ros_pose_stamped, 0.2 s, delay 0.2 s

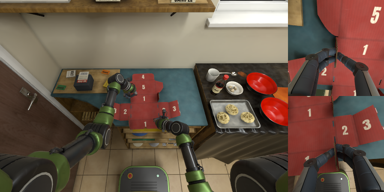R 463 -112 56, 60 1 -80, 1 -100 0, 0, tips 0 -8 144, 12 6 146, -12 7 146. L 641 99 64, 14 2 -99, 2 -100 -2, 0, tips 0 7 144, 12 -7 146, -12 -6 145. Base. Head 0 57. Camera 101 0 906, 54 0 -84, 0 -100 0
right_pose: {position: {x: 0.4633, y: -0.1124, z: 0.0560}, orientation: {x: -0.948, y: -0.006, z: -0.318, w: 0.001}}
right_gripper: {position: 0.0000}
right_thumb: {thumb_x: 0.0000, thumb_y: -0.0076, thumb_z: 0.1439}
right_index: {index_x: 0.0115, index_y: 0.0057, index_z: 0.1458}
right_middle: {middle_x: -0.0115, middle_y: 0.0067, middle_z: 0.1461}
left_pose: {position: {x: 0.6407, y: 0.0995, z: 0.0636}, orientation: {x: -0.997, y: -0.009, z: -0.070, w: 0.011}}
left_gripper: {position: 0.0000}
left_thumb: {thumb_x: 0.0000, thumb_y: 0.0075, thumb_z: 0.1439}
left_index: {index_x: 0.0115, index_y: -0.0068, index_z: 0.1459}
left_middle: {middle_x: -0.0115, middle_y: -0.0062, middle_z: 0.1453}
base: {forward: 0.0000, left: 0.0000, turn_left: 0.000}
head: {pan: -0.001, tilt: 1.000}

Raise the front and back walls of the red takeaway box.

right_pose: {position: {x: 0.4746, y: -0.1124, z: 0.0557}, orientation: {x: -0.974, y: -0.006, z: -0.225, w: 0.002}}
right_thumb: {thumb_x: 0.0000, thumb_y: 0.0134, thumb_z: 0.1320}
right_index: {index_x: 0.0115, index_y: -0.0123, index_z: 0.1366}
right_middle: {middle_x: -0.0115, middle_y: -0.0126, middle_z: 0.1365}
left_pose: {position: {x: 0.6275, y: 0.0989, z: 0.0653}, orientation: {x: -0.986, y: -0.011, z: -0.165, w: 0.013}}
left_thumb: {thumb_x: 0.0000, thumb_y: -0.0145, thumb_z: 0.1312}
left_index: {index_x: 0.0115, index_y: 0.0110, index_z: 0.1366}
left_middle: {middle_x: -0.0115, middle_y: 0.0108, middle_z: 0.1366}
base: {forward: 0.0001, left: -0.0002, turn_left: 0.000}
